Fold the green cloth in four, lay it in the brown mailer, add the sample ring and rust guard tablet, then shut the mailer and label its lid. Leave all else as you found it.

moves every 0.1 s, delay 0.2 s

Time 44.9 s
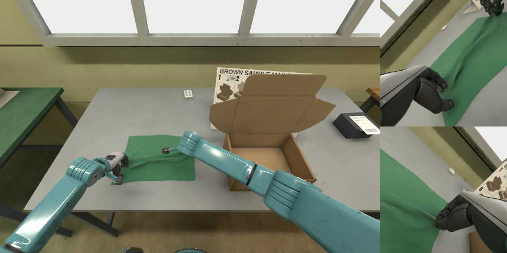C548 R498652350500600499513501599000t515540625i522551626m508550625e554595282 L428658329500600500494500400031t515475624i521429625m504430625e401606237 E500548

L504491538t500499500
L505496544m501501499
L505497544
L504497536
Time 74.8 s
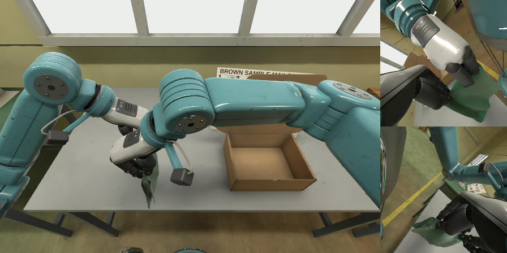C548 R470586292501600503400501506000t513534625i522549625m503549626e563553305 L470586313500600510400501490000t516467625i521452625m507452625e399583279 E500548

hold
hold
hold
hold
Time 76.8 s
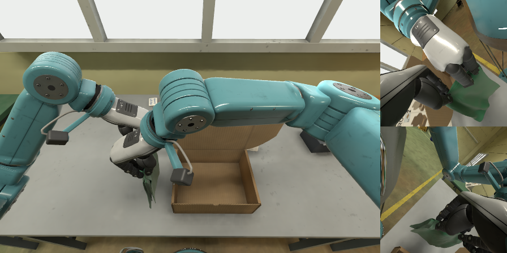C548 R470586292501600503400501506000t513534625i522549625m503549626e563553305 L470586313500600510400501490000t516467625i521452625m507452625e399583279 E500548

B513464500
B509474500
B506484500
B502494500
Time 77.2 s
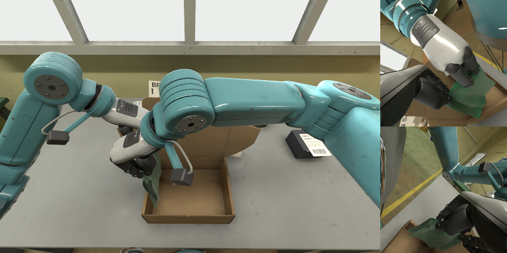C548 R470586292501600503400501506000t513534625i522549625m503549626e563553305 L470586313500600510400501490000t516467625i521452625m507452625e398583280 E500548

hold
hold
hold
hold
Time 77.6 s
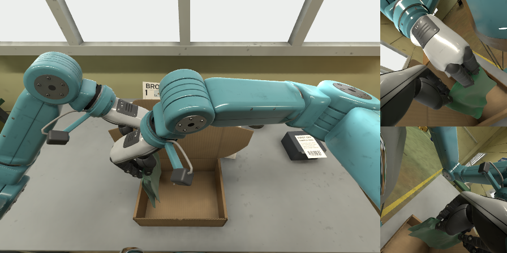C548 R470586292501600503400501506000t513534625i522549625m503549626e563553305 L470586313500600510400501490000t516467625i521452625m507452625e399583280 E500548

hold
hold
hold
hold
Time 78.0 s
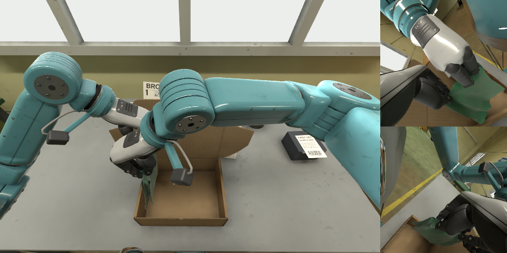C548 R470586292501600503400501506000t513534625i522549625m503549626e563553305 L470586313500600510400501490000t516467625i521452625m507452625e399583280 E500548

hold
hold
hold
hold
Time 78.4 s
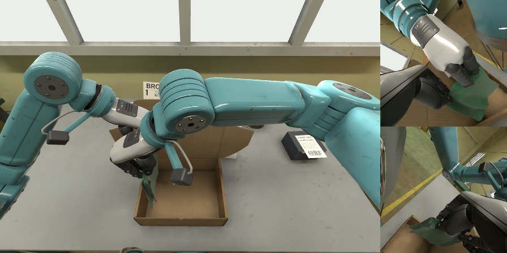C548 R470586292501600503400501506000t513534625i522549625m503549626e563553305 L470586313500600510400501490000t516467625i521452625m507452625e399583280 E500548

hold
hold
hold
hold
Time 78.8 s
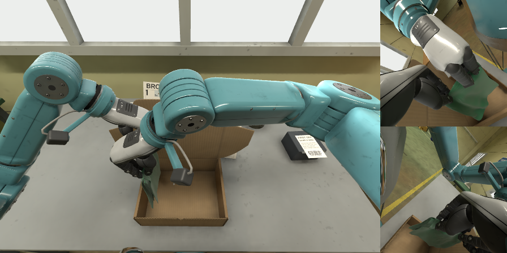C548 R470586292501600503400501506000t513534625i522549625m503549626e563553305 L470586313500600510400501490000t516467625i521452625m507452625e399583280 E500548

hold
hold
hold
hold
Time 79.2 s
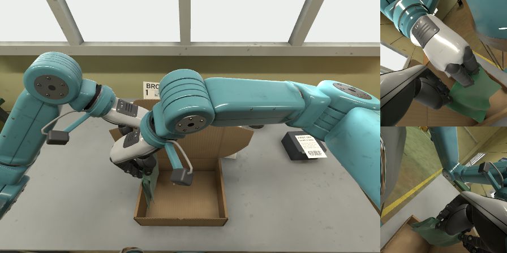C548 R470586292501600503400501506000t513534625i522549625m503549626e563553305 L470586313500600510400501490000t516467625i521452625m507452625e399583280 E500548

hold
hold
hold
hold
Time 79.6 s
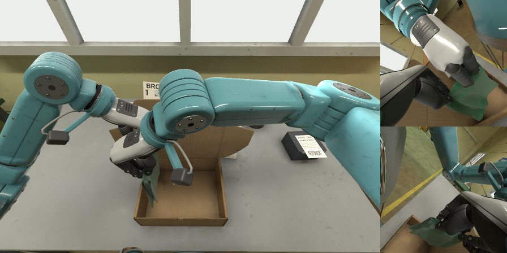C548 R470586292501600503400501506000t513534625i522549625m503549626e563553305 L470586313500600510400501490000t516467625i521452625m507452625e399583280 E500548

hold
R505514500 L505514501
R509528501 L510528501
R510540502500500501500 L511541501501500500500
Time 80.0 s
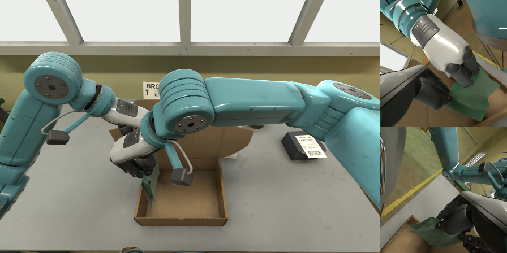C548 R470586292501600503400501506000t513534625i522549625m503549626e563553305 L470586313500600510400501490000t516467625i521452625m507452625e399583280 E500548

R505545502 L507546502
R496547501 L497548501
R490546501 L490545501
R495544500501500498500 L495544501500500498500
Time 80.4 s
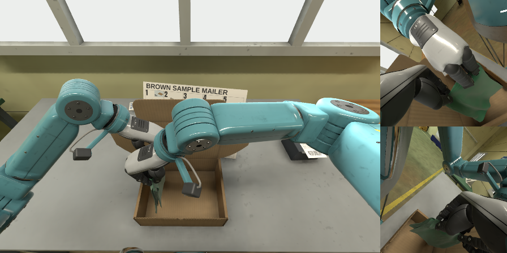C548 R473599293500600503400500506000t513534625i522549625m503549626e568562302 L473599313500599510400501490000t516467625i521452625m507452625e399589274 E500548

R507543500501500497500 L507543501500501497500
R521538500500500496500 L521538501501501496500
R531534500500500495500 L530534500501500495500
R534532500500501495500e525505492 L534531500500500494500
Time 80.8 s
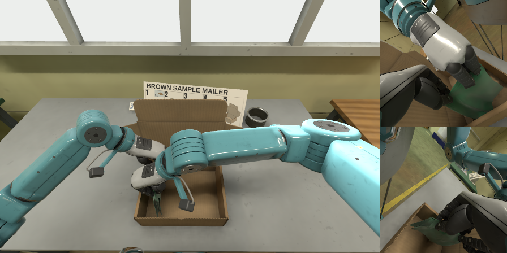C548 R473620293503600504400502506000t513534625i522549625m503549626e568572299 L473620314502599510400503491000t516467625i521452625m507452625e398595264 E500548

R533531500500501495500 L534531500500501494500
R531529500500500495500 L531529500500501495500
R528528500500500495500 L528528499500500496500
R526528500500500495500 L526527500501500496500e522512493
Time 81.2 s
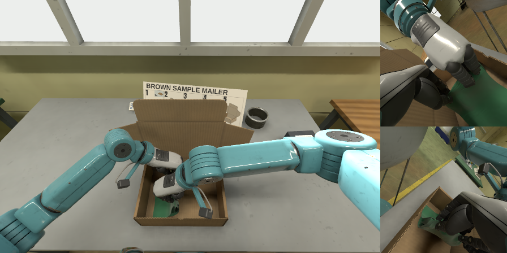C548 R486633293509599504401509507000t513534625i522549625m503549626e577575295 L486634314510599510401511492000t516467625i521452625m507452625e407602262 E500548

R526528500500500495500 L525528500501500496500
R526528500500500496500 L525527500500500496500
R525526500500500496500 L524526500500500496500
R520522499500500497500 L520522499500501496500
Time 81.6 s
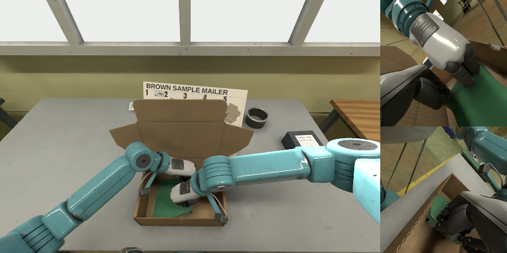C548 R497645293516599504401516507000t513534625i521548625m503549626e584577291 L497645314516598510402516492000t516467625i521452625m507452625e416606260 E500548

R514516500500500497500 L514516499
R508508501t506538482 L508508500
R503503500
L500501500500500499500
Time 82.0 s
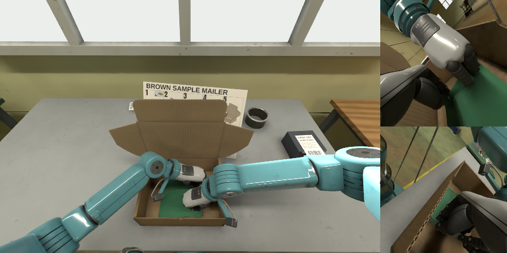C548 R506654293521598504402520507000t513534625i521548625m503549626e588579288 L506654314520597510403521493000t516467625i521452625m507452625e423608259 E500548

hold
hold
hold
R499499500t505533486i497483492m502491494 L500500500t503469487i498518491m498508495
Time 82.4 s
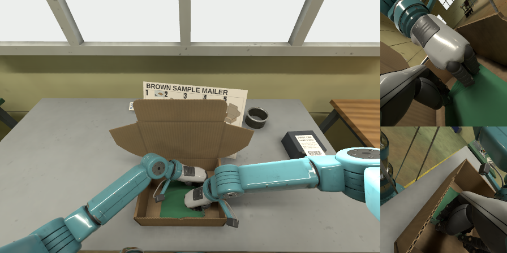C548 R507655293521598504402521507000t513533625i521548625m503549626e588579287 L507655314521597510403522493000t516467625i521452625m507452625e424608259 E500548

R499498500t503512496i499504500m501509500 L500499500t500489496i500494501m498492500
Rt502485500i500527502m500529500 Lt499515500i501473502m498472501
R500498500t501474500i500533501m500530500 L500498500t499525500i500469501m500467501
Rt501471500i499530499m501522499 L500498500t499528500i500474499m501476499
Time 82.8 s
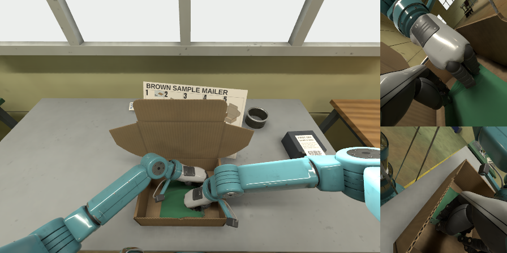C548 R507655293521598504402521507002t514535624i521551626m503554626e588579288 L507655314521597510403522493002t516465624i521448626m504447625e424608259 E500548

R500496500t500484499i499516498m501513499 L500496500t500515500i500484498m500486499
R498485500t500495499i500506499 L498485500m500495499
R497471500 L496471499
R495457499 L495458499i500499500
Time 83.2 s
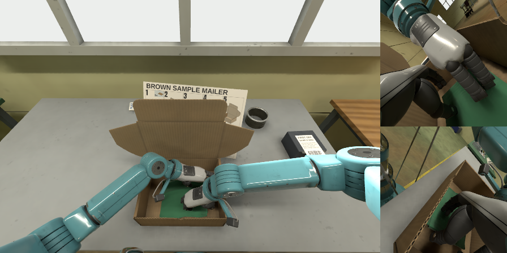C548 R506653293521598504402521507059t515509624i521584625m504582626e588579288 L507653313521597510403522493058t515491624i521418625m504417625e423608259 E500548

R495449498e502475513 L493450499500499500500
R503448500500502501500e509472510 L487450499500498501500
R514453504500504503500 L480458499499496502500
R530468508501508506500 L474475499498491503500
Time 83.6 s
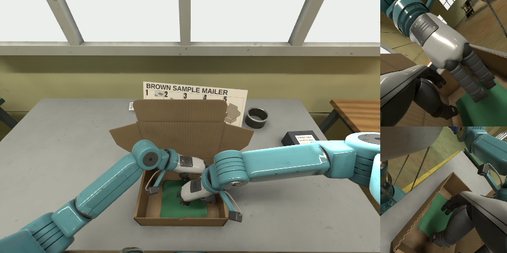C548 R505635293521598504402520507061t515509624i521585625m504584626e589572291 L504636313521597510403522492061t515491625i521415625m504416625e419607261 E500548

R544483511502513509500 L469490500498485505500
R553493513502515511500 L464502500497482506500e482501481
R556497514502515511500 L460506500497482506500e481500478
R555499515503516511500 L455506500497482506500
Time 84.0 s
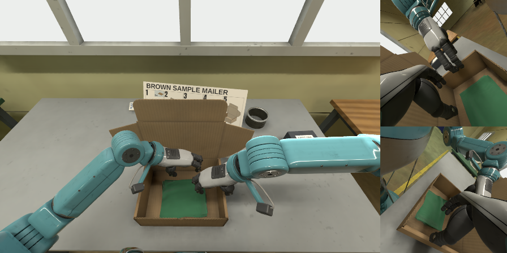C548 R518623296511599504403510521061t515509624i521585625m504584626e604564285 L492626313514598511404516476061t515491625i521415625m504416625e412604261 E500548

R552499515502516510500 L451502500498482505500
R547497515501517507500 L449497500498481502500
R542497516498517505500 L447493500498481498500
R536497516496518502500 L445490500498482496500
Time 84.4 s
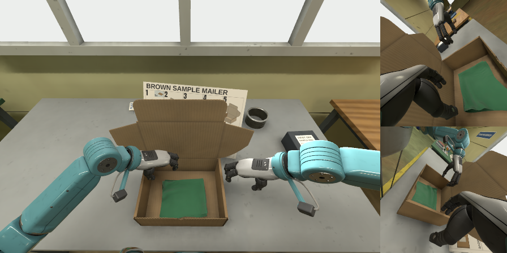C548 R540622302497600506410495543061t515509624i521585625m504584626e624557262 L473628313504599510413509452061t515491625i521415625m504416625e402603251 E500548

R531497516494519500500 L444488500499482496500e470482468
R527496516493519499500 L446486500499482496500e474482468
R525495516493518499500 L447486500499481496500e477481470
R523495516494518499500 L447486500498482498500e480480475
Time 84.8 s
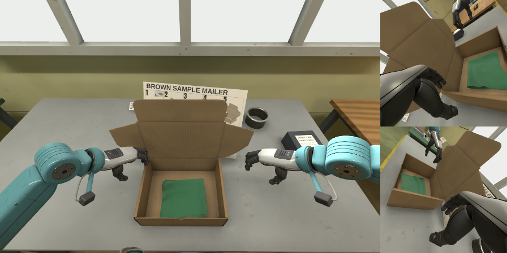C548 R554621309495600501424496565061t515509624i521585625m504584626e630551252 L450624313508599509429512430061t515491625i521415625m504416625e389597239 E500548

R523495516494519499500 L448487501496484501500
R528494519497519498500 L449487502494484504500
R533492522501519497500 L451488503493484505500
R536490525503519496500 L460490503494486505500
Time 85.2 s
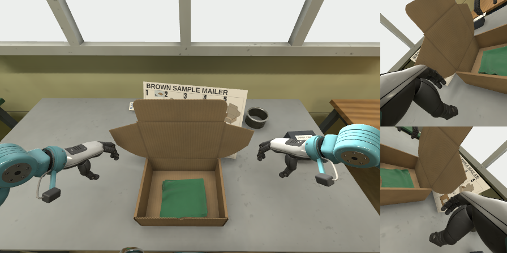C548 R564619315495600493444503583061t515509624i521585625m504584626e630549251 L428618313507599507449510415061t515491625i521416625m504416625e380589228 E500548

R536490525504518496500 L472493502496490504500
R530491521504515497500 L485497501498494503500
R522494515503511498500
R511496508
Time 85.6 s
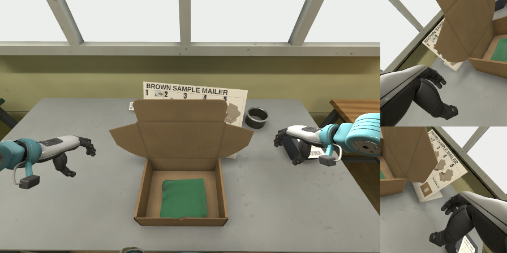C548 R579615325499600498468502595061t515509624i521585625m504584626e631547248 L413614314501600500465501406061t515491625i521416625m504416625e375583227 E500548

R504499503501502499500
hold
hold
hold
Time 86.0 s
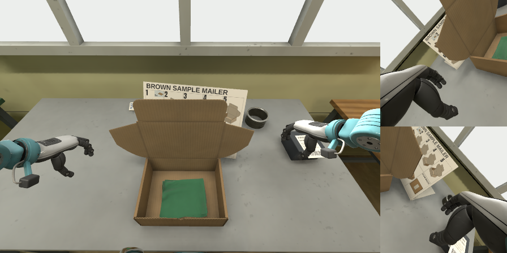C548 R583614328500600500475500597061t515509624i521585625m504584626e631547248 L413614314500600500466500406061t515491625i521416625m504416625e375582227 E500548

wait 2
B499492507
B497478518
B495464530
B494452540
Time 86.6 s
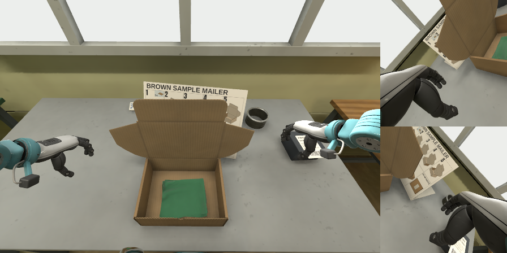C548 R583614328500600500475500597061t515509624i521585625m504584626e632547248 L413614314500600500466500406061t515491625i521416625m504416625e376582227 E500548

B494445546
B494443547
L500500501 B494446545
B495453539
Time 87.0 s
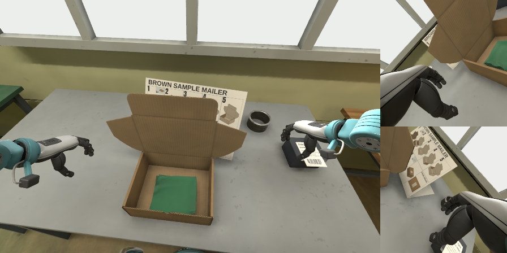C548 R583614328500600500475500597061t515509624i521585625m504584626e631547248 L413614314500600500466500406061t515491625i521416625m504416625e375583228 E500548

B496465529
B497480517
hold
hold
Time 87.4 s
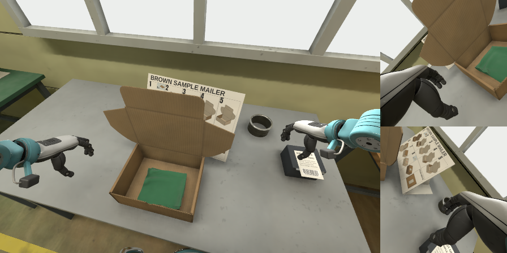C548 R583614328500600500475500597061t515509624i521585625m504584626e630547248 L412614314500600500466500406061t515491625i521416625m504416625e374583228 E500548

hold
hold
hold
hold
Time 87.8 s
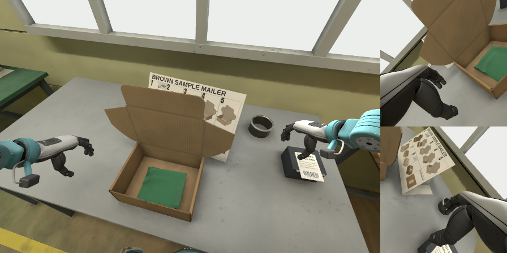C548 R583614328500600500475500597061t515509624i521585625m504584626e632547248 L413614314500600500466500406061t515491625i521416625m504416625e376582228 E500548

hold
hold
hold
R501507512503502500500t500507500i500496500m500495500
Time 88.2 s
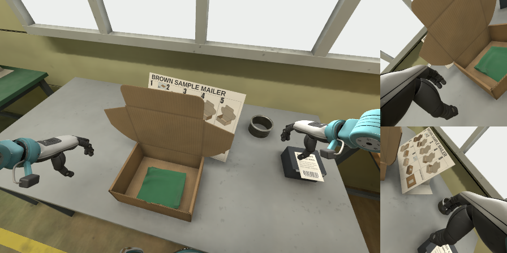C548 R583614328500600500475500597061t515509624i521585625m504584626e631547248 L413614314500600500466500406061t515491625i521416625m504416625e375582228 E500548

R501514525505505501500t500512500i500490500m500490500
R500520535507507501500t500513500i500488500m500488500
R501522539509509501500t500501500i500499500m500499500
R502523542510509501500t501508499i500495499m500497499
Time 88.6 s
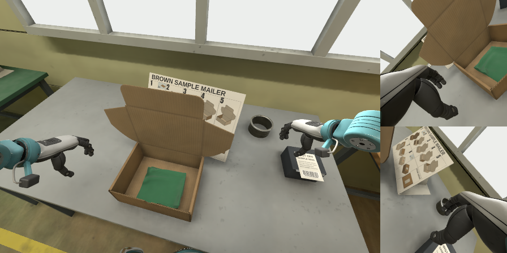C548 R583616333500600503478497597051t515514624i521581626m504580626e630549251 L413614314500600500466500406061t515491625i521416625m504416625e375582228 E500548

R502523542510509501500t500499500i500497500m500497500
R501524543510509500500t500503500i500495500m500495500
R501524543510509500500t500502500m500499500
R501524543510509501500t501516497i499491498m500496498
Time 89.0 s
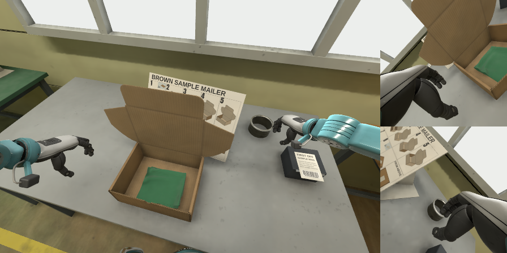C548 R584626350499599516490484598036t515522624i521573625m504574625e625558261 L413614314500600500466500406061t515491625i521416625m504416625e375582228 E500548

R501523541510509501500t500499500i500499500m500499500e472528522
R501519534509507500500t500506499i500494499m500496499
R501514525506505500500t499494502i500503501m500501501
R501508513504503500500
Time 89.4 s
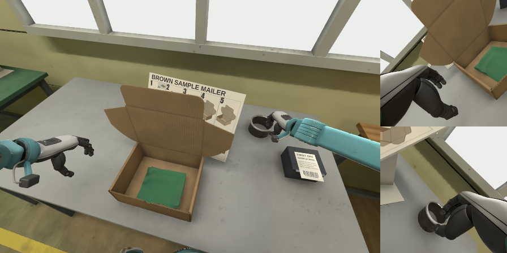C548 R584636368501596528503472596024t516530623i521567624m504570624e614570270 L413614314500600500466500406061t515491625i521416625m504416625e375582228 E500548

Ri500504501
Rt500498500
hold
hold
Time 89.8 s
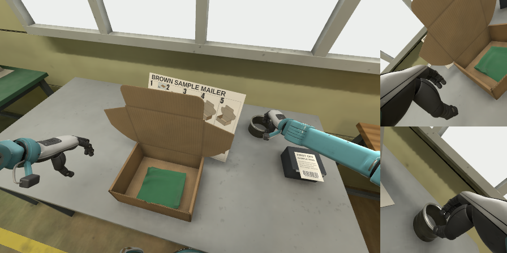C548 R585640375502594534507466594031t515524625i521570625m504571625e609575274 L413614314500600500466500406061t515491625i521416625m504416625e375583228 E500548

R501511501
R501523501
R500529500
R500527499
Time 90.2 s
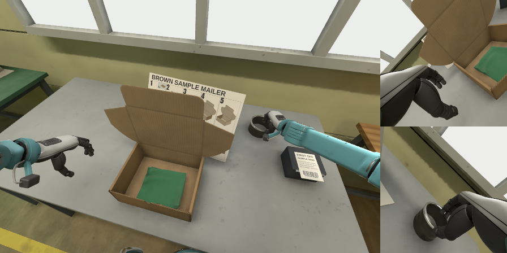C548 R585642375503594534507466594032t515523624i521570626m504571625e608576274 L413614314500600500466500406061t515491625i521416625m504416625e375583228 E500548

R500521499
R500513500
R500506500
hold
